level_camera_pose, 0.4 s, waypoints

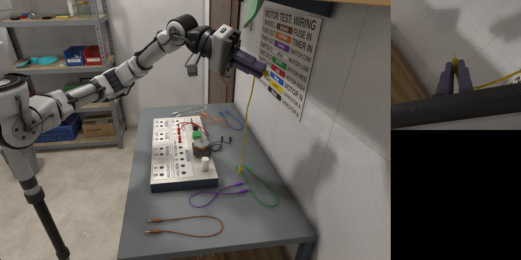R 145 170 573, 80 33 -50, -3 86 51, 10. Base. Camera 636, -1 50 87, 100 1 0
R536542393580533450497586551010 B500500500

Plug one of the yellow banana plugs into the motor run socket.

R536556385575542449507572569000
